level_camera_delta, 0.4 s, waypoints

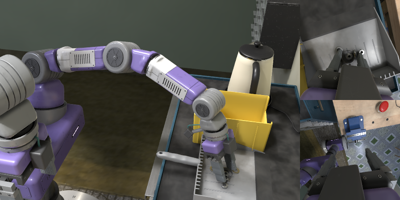R -210 481 387, 0 100 0, -21 0 -98, 94. L 217 755 672, 28 93 -25, -65 0 -76, 49. Camera 779, -1 59 81, 100 1 0

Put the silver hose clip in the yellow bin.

L500478499500500500497
